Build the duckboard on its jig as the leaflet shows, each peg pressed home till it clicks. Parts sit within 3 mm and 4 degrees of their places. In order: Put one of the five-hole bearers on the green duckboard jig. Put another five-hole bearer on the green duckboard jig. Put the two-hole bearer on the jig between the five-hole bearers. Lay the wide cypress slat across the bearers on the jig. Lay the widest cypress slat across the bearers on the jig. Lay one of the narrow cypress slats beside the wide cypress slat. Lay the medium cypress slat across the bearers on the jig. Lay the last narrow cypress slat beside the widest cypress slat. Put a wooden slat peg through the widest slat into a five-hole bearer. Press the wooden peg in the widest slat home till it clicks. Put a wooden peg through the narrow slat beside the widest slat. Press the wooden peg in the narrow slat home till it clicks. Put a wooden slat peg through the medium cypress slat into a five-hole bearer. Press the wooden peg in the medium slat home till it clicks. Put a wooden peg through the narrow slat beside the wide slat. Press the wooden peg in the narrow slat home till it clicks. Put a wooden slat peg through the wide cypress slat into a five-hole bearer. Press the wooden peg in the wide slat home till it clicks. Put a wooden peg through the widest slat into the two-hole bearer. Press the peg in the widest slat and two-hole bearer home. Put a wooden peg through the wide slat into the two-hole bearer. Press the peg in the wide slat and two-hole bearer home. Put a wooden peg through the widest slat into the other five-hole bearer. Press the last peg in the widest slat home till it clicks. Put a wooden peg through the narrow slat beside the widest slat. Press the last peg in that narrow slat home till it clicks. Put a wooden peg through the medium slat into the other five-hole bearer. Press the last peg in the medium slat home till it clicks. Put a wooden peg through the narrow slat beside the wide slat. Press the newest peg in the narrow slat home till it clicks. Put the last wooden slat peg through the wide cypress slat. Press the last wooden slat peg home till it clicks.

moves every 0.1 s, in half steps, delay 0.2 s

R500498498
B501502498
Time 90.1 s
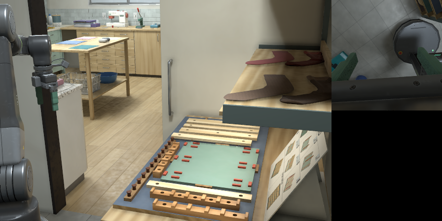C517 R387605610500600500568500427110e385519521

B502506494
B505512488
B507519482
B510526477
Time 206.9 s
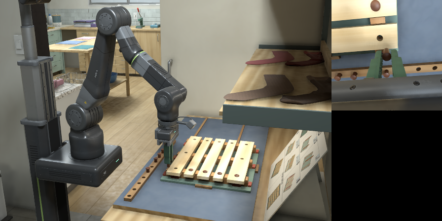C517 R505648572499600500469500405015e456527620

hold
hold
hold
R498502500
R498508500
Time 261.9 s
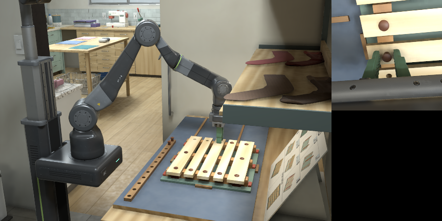C517 R556654634500600500469500405024e483541647

R496476499
R496490499
hold
R498498500500500500476
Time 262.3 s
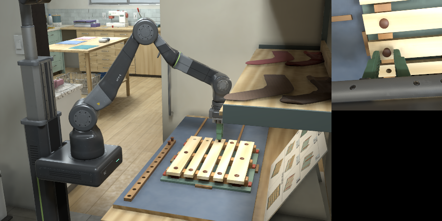C517 R556650634500600500469500405024e481539647

R498498500
hold
hold
hold
hold
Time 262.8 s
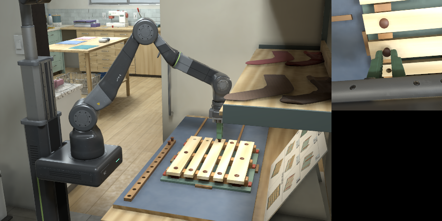C517 R556650634500600500469500405000e481539647

R498500500
R498508500
R498518500
R498522500
R496528499
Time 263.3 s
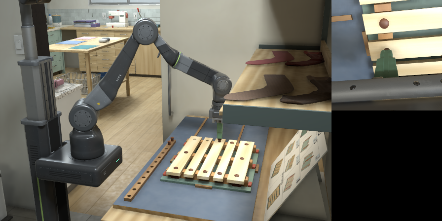C517 R556651634500600500469500405000e481539647

R496534499
R496534499
R496532499
hold
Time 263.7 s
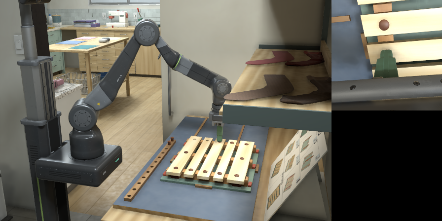C517 R556653634501600500469500405000e483540647

hold
R496520499
R496506499
R496494499
R492484501500500500527
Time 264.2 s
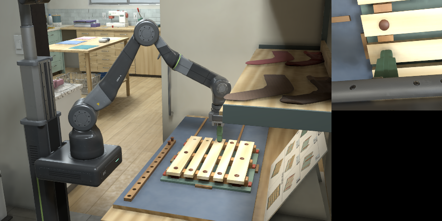C517 R556653634500600500469500405000e482540647

R473482504
R448490510
R423496514
R408498517
